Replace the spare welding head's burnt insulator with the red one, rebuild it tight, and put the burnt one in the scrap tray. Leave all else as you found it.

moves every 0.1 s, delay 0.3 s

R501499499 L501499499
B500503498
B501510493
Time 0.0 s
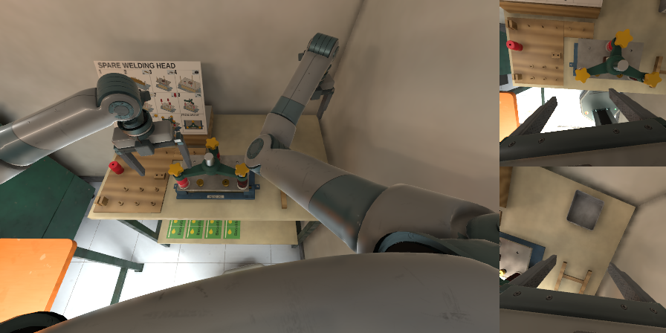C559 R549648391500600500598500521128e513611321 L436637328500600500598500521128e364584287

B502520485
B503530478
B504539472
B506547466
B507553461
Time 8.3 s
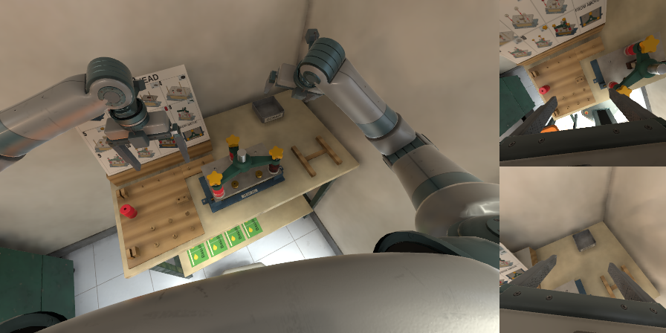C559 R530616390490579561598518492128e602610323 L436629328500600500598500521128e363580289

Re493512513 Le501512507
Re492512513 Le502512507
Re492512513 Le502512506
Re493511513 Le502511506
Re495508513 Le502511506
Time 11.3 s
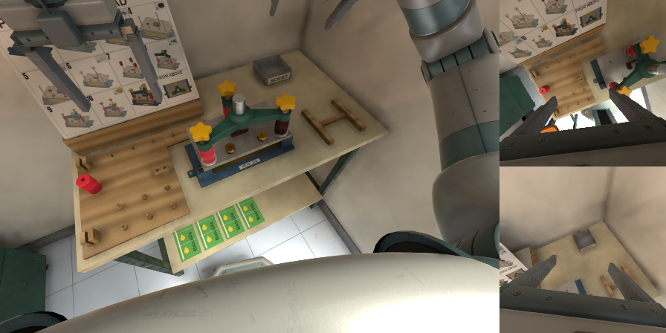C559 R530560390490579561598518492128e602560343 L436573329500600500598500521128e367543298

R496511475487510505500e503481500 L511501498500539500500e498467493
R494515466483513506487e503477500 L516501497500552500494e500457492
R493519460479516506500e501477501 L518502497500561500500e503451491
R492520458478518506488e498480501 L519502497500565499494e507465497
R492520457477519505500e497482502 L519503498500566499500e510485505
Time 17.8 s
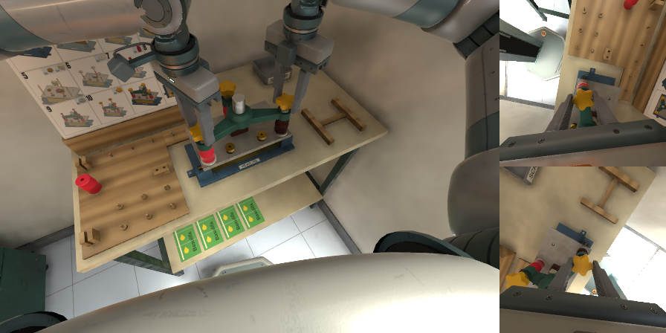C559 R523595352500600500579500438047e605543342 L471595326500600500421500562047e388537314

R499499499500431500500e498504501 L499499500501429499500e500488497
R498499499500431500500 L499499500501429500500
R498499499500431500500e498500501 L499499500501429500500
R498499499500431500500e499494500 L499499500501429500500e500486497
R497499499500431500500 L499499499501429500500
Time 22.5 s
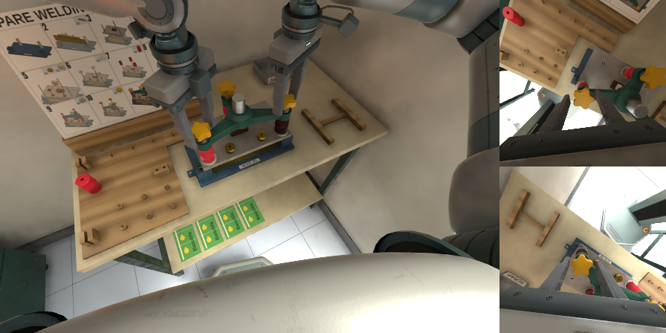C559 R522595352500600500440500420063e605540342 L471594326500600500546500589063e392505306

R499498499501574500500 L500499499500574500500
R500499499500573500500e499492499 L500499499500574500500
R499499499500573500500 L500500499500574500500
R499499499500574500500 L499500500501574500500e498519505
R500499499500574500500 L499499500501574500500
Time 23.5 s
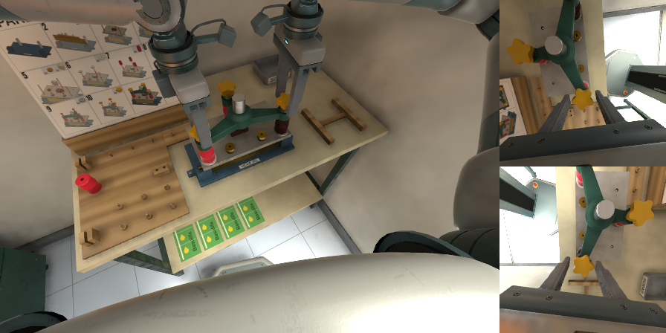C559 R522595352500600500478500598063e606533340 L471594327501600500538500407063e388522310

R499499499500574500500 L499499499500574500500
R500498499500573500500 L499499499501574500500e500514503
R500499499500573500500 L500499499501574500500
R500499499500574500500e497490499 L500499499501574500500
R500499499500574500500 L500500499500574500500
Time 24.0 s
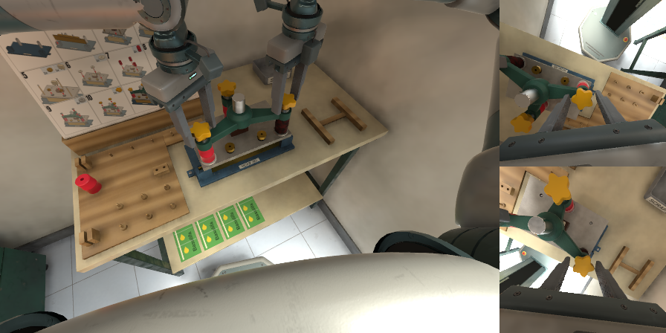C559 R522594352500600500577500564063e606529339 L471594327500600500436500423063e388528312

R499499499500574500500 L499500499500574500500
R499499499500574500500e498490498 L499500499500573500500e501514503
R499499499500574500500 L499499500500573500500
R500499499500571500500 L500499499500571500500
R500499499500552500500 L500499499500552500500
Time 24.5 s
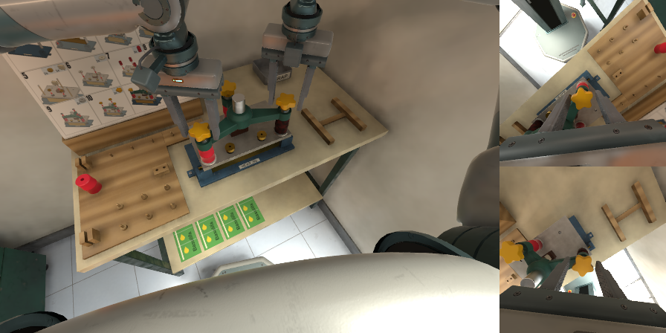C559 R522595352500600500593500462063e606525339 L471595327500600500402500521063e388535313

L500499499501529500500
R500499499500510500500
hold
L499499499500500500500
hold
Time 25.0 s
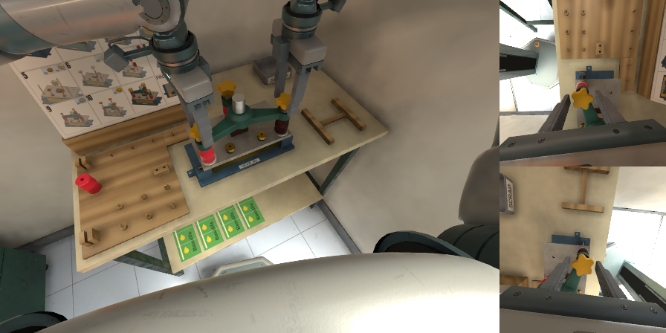C559 R522595352500600499540499408063e605522338 L471595327500600500445500584063e388539314

R499499499501500500460 L500499499500500500460
R499499499500500500460 L500499499500500500460
R499499499500500500460 L500499498500500500460
R499499498500500500490 L500499499500500500490
R499499498500489500490e498500501 L500499499500489500490
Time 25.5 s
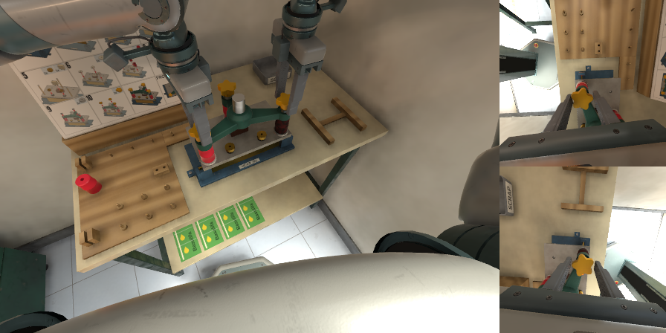C559 R522595353500600500539500408048e606522338 L471595327500600500446500584047e388539314

R499499498500467500490 L499499498500466500490e498492498
R499499498500445500500 L499499498500444500500
R499499498500432500500 L499499498500432500500
R499499498500427500500e498511504 L500499498500428500500
R499499498500427500500 L500499498500427500500
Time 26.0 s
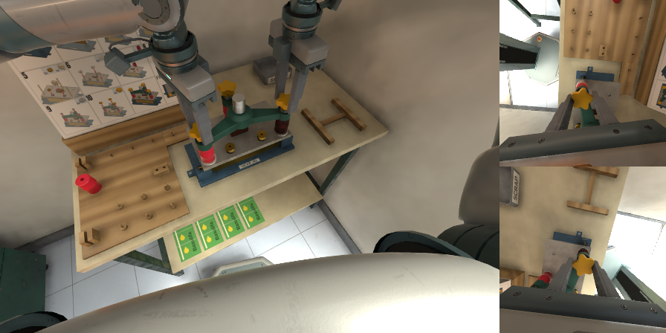C559 R522595352500600500557500418047e606521338 L471594327500600500429500571047e388538314

R499499498500427500500 L500499498500426500500
R499499498500427500500 L500499498500426499500e498486496
R499499498500426500500 L501499498500426499500
R499499498500426500500e498510503 L501499498500426499500
R499499498500426500500 L501499499500426499500
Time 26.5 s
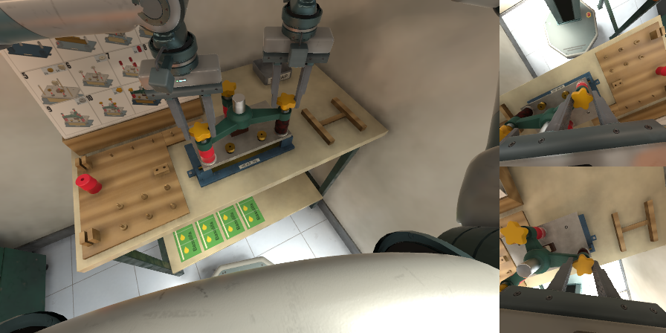C559 R522595352500600500600500509047e606526339 L471595327500600500404500473047e388533313

R499499498500426500500 L501499499500426499500
R499499498500426500500e498509503 L501499499500426499500e501485496
R499499498500426500500 L501499499501426499500
R499499498500427500500 L501499500501426500500
R499499498500427500500e499508502 L501499500501426500500
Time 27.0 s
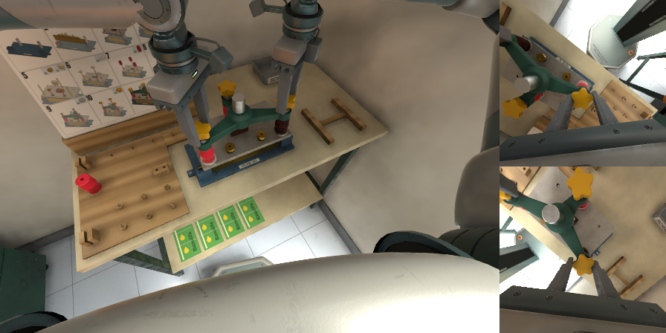C559 R522594352500600500538500592047e606530340 L471594326500600500479500402047e388526312

R499499498500426500500 L501499500501426500500
R499499498500426500500 L500499500501426500500e503482496
R499499498500426500500 L500499500501426500500
R499499498500426500500 L500499500501426500500
R498499498500426500500e497509503 L500499500501426500500e505481495
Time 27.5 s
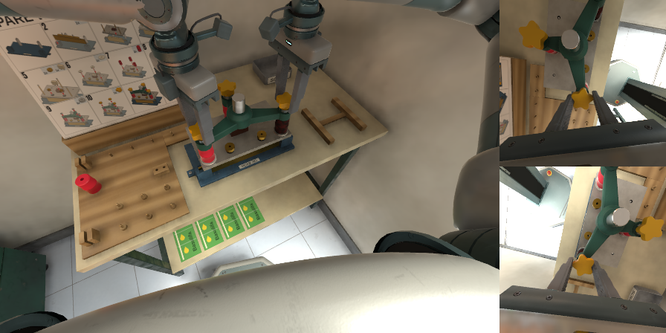C559 R523594352500600500437500577047e606534340 L471594326500600500577500436047e388519310

R498499498500426500500 L499499500501426500500
R498499498500426500500 L499499500500426500500
R498499498500426500500e497508503 L499499500500426500500e506480494
R498499498500426500500 L499499500500426500500
R498499498500426500500 L499499500500426500500
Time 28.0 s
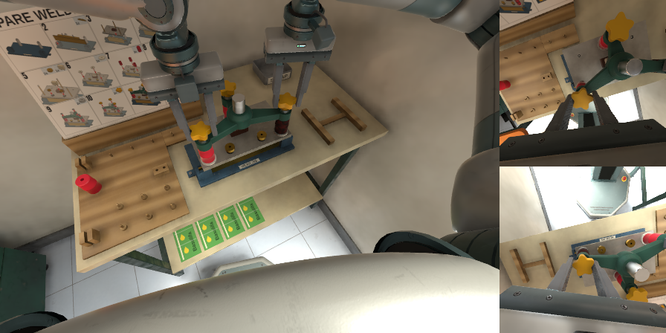C559 R523594352500600500402500480047e606538341 L472594326500600500592500539047e390511308

R498499498500437500500 L499499499500437500500
R499499498500460500500 L499499499500459500500
hold
hold
hold
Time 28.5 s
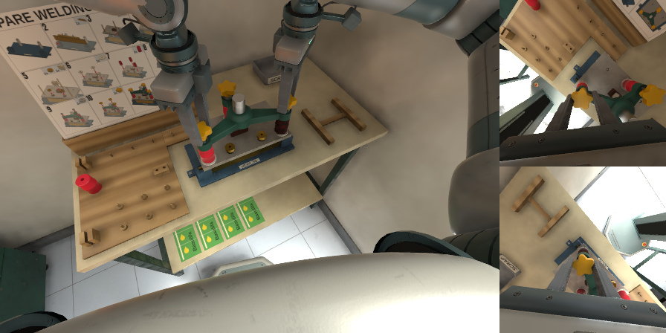C559 R523594353500600500466500406047e605541342 L471594327500600500515500599047e393503305

hold
R499499498500500500516 L499499499500500500516
hold
hold
hold
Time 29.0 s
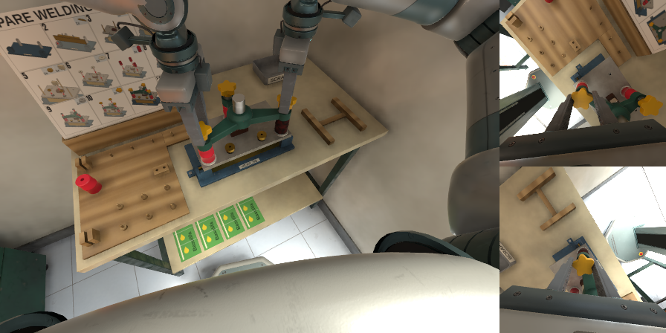C559 R523594353500600500475500403050e605542342 L471594327500600500506500600047e393502304

R500499499500503500500 L500500499500503500500
R500499498500521500500e500496500 L500500498500521500500e499506502
R500499498500543500500 L500499498500543500500
R500499498500560500500 L500499498500560500500
R499498499500568500500e500491499 L499499499500567500500
R499499499500570500500 L499500499500570500500
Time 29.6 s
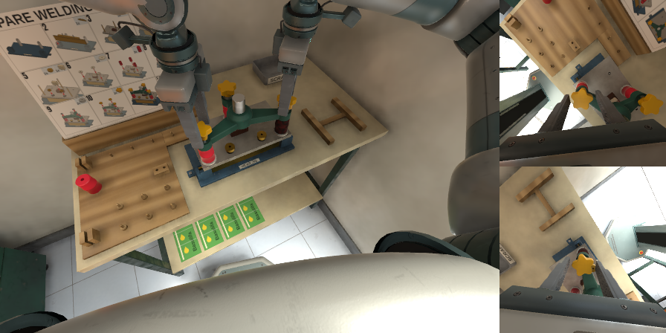C559 R522594352500600500469500405063e605542342 L471594327500600500512500599063e393502305

R499499499500570500500 L499499499501570500500e495519506
R499499498500570500500 L500499498501570500500
R500499498500570500500 L500499498500570500500
R500499498500571499500e500491499 L500499498500570500500
R500499499500571499500 L500500499500570500500
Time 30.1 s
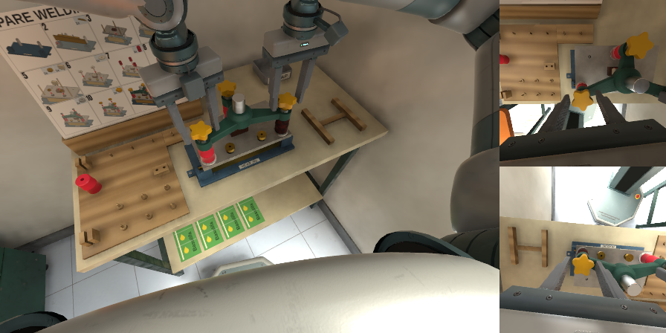C559 R522594352500600500405500470063e606538341 L471594327500600500588500548063e390510307

R499499499500570499500 L499499499500570500500e498517505
R499499498500570500500 L499500498501571501500
R499498498500570500500 L500499498501571500500
R500499498500572500500 L500500498501572500500
R500499498500573500500e499491499 L500499499500573500500e499516504
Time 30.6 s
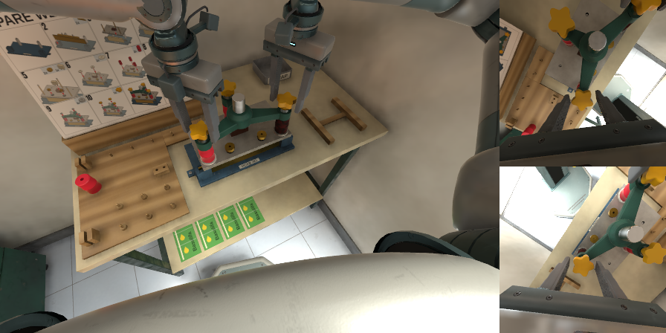C559 R523594352500600500426500567063e606534340 L471594327501600500586499450063e389518309

R499499499500574500500 L499500499500573501500
R499498499500574500500 L500499499500574501500
R499499498500574500500 L500499498500574500500
R500499498500574500500e498490499 L500499498500574500500e499516503
R500499498500573500500 L499500498500573500500
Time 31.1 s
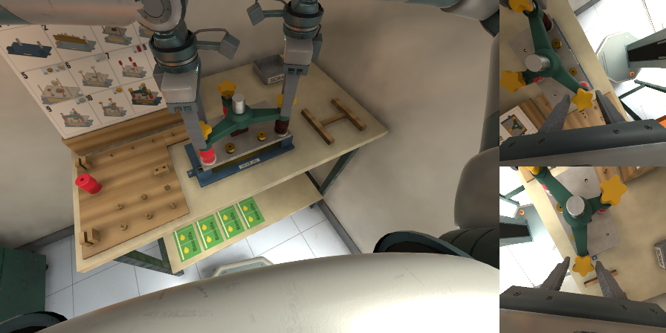C559 R522594352500600500522500598063e606531340 L471594327500600500498500400063e388525311

R500499498500573500500 L499499498500573500500
R500499498500574500500e499490498 L499500498500574500500
R500499499500574500500 L500499499500574500500e501514503
R499499499500574500500 L500500499500574500500
R499499499500574500500 L500499499500574500500
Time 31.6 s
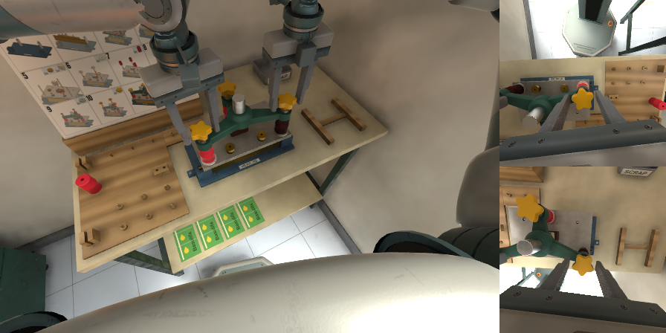C559 R522594352500600500597500526063e607527339 L471594326500600500411500455063e388531313

R499499498500574500500e498490498 L500499498500574500500e500513503
R499499498500565500500 L500499498500565500500
R500499498500542500500 L499499498500542500500
R500499498500520500500 L499500499500520500500
hold
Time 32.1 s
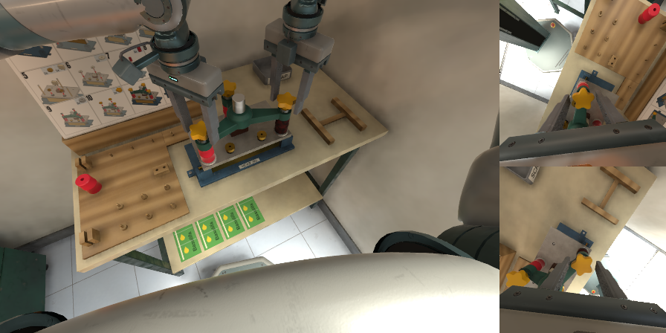C559 R522594352500600500568500426063e606523338 L471594326500600500419500558063e389537314

L500499499
hold
R499499499500500500460 L500499498500500499460
R500499499500500500460 L500499499500500499460
R500499499500500500460 L499499499500500500490
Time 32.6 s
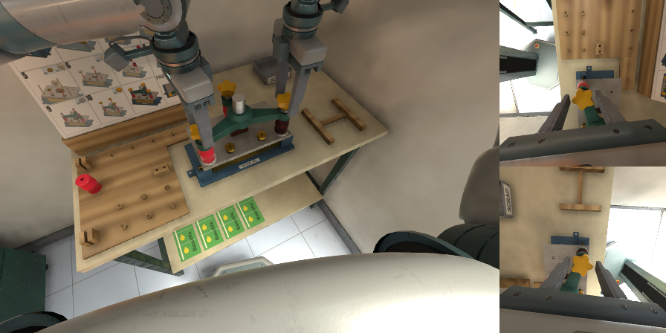C559 R522594352500600500536500407063e606521337 L471594326500600500446500584063e389539314

R500499498500500500490 L499499499500500500490
R500499499500498500490 L499499499500499500490
R500499499500481500490 L500499499500481500500
R500499499500459500500 L500499499500459500500
R500499499500441500500e501509502 L500499500500441500500e498490499
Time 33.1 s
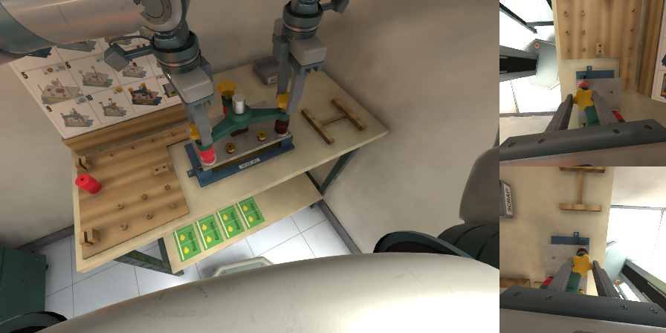C559 R522594352500600500536500407047e606521337 L471594326500600500446500584047e389539314

R500499500500433500500 L500499500500433500500
R500499500500430500500 L500499500500430500500
R500499500500430500500 L500499500500430500500
R499499501500430500500e500510503 L499499500501430500500e499487497
R499499501500430500500 L499499500501430500500
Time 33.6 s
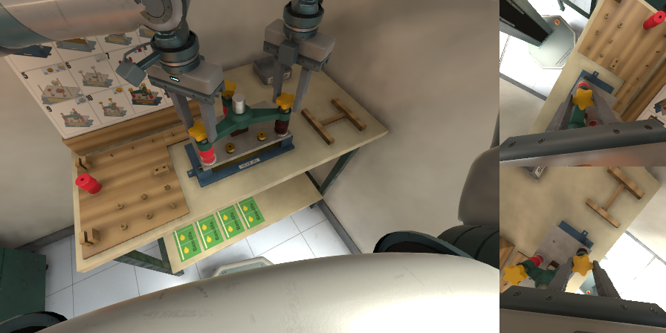C559 R523594352500600500587500450047e606523338 L472594327500600500405500532047e388536314

R499499501500429500500 L499499500501430500500
R498499501500429500500 L499499499500430500500e501486497
R498499501500429500500 L499499499500429500500
R497499500500428500500e498508503 L499499499500428500500
R497499500500427500500 L499499499500427500500
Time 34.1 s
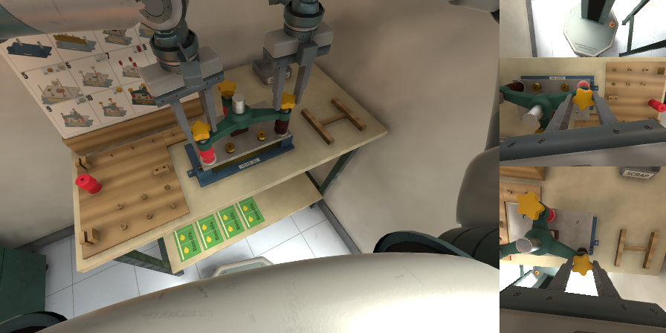C559 R523594352500600500592500540047e607528339 L471594327500600500418500443047e388531313

R496499500500426500500 L499499499500426500500e501484496
R496499499500426500500 L499499499500426500500
R496499499500426500500 L499499498500426500500
R496499498500426500500e497507503 L499499498500426500500
R496499498500426500500 L499499498500426500500
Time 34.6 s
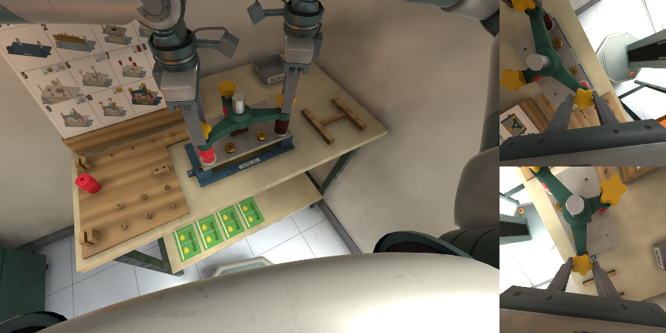C559 R523594353500600500499500600047e606532340 L471594327500600500520500402047e388524311

R497499497500426500500 L499499498500426500500e504481495
R497499497500426500500 L500499498500426500500
R497499496500426500500 L500499498500426500500
R498499496500426500500e496509503 L500499498500426500500
R498499496500426500500e498506502 L500499498500427500500
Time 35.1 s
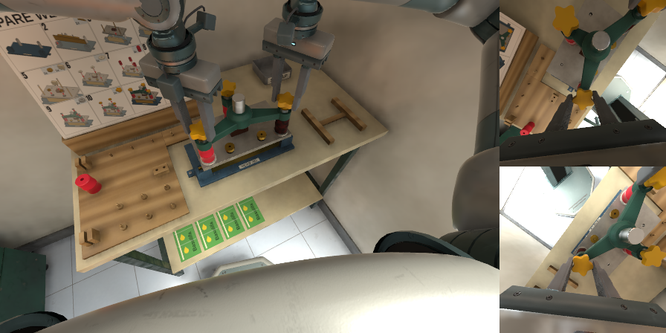C559 R522594353500600500417500555047e606535341 L471594327500600500593500462047e388517309

R499499496500426500500 L500499498500427500500e507479494
R499499496500426500500 L500499499500427500500
R500499496500427500500 L500499499500427500500
R500499497500435500500 L500499499500435500500
R500499497500456500500 L500499499500457500500
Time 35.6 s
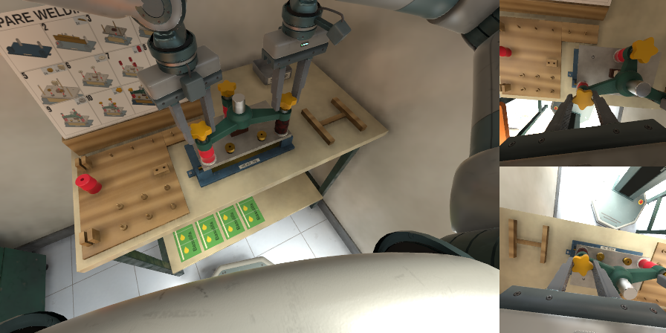C559 R522594352500600500412500452047e605538341 L471594326500600500577500564047e390508306

L499499499500479500500
L499499499500493500500
hold
hold
R499499498500500500516 L499499499500500500516
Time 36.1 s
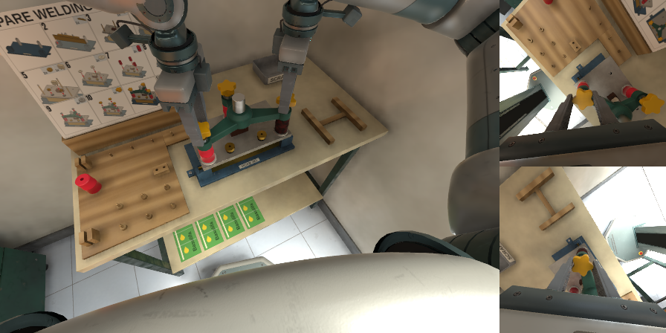C559 R522594352500600500475500403047e605541342 L471594326500600500507500600047e393501304

hold
hold
hold
R500499499500501500500 L500500499500501500500
R500499499500517500500e500496500 L500499499500517500500e499504502
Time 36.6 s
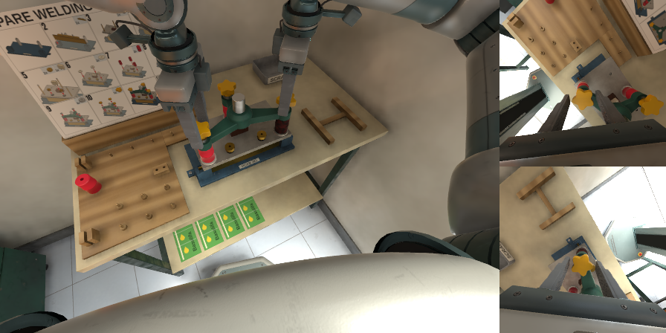C559 R522594352500600500476500403063e605542342 L471594326500600500506500600063e393501304

R500499499500540500500 L500499499500540500500
R500499499500559500500 L500499499500559500500
R499499499500567500500 L500500499500567500500
R500499499500570500500e500492499 L499500499500570500500e493522507
R500499499500571500500 L499499499500571500500
R500498498500571500500 L500499498500571500500
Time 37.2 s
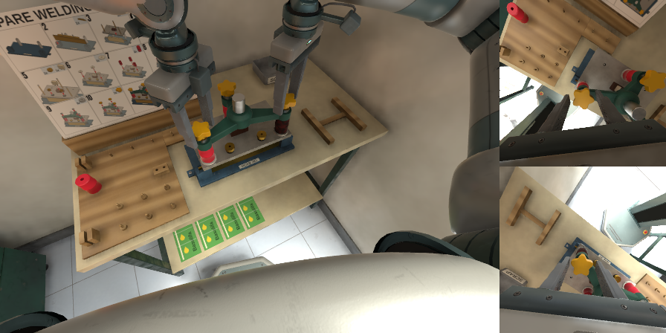C559 R522594352500600500443500418063e605540342 L471594326500600500541500591063e392504305

R500499498500571500500 L500499498500571500500e496519506
R500499499500571500500 L500500499500571500500
R500499499500571499500e500490499 L500500499500571500500
R499499499500571500500 L500499499500571500500
R499499499500571500500 L500499499500571500500
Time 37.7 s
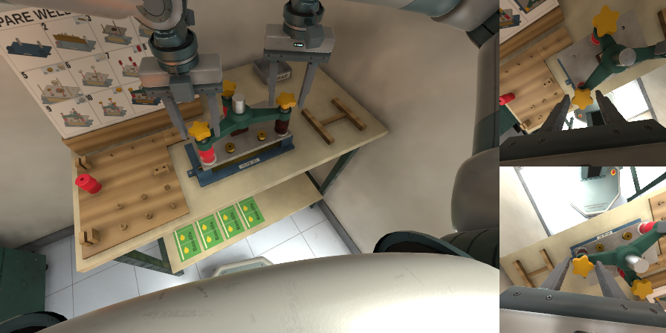C559 R522594352499600500402500518063e606537341 L471594326500600500600500500063e389513308

R500499498500571500500 L499499499500571500500e498518505
R500499499500571500500 L499499499500571500500
R500499499500571500500e498490499 L500499499500571500500
R500499499500571500500 L500500499501571500500
R500498499500571500500 L500500499501571500500
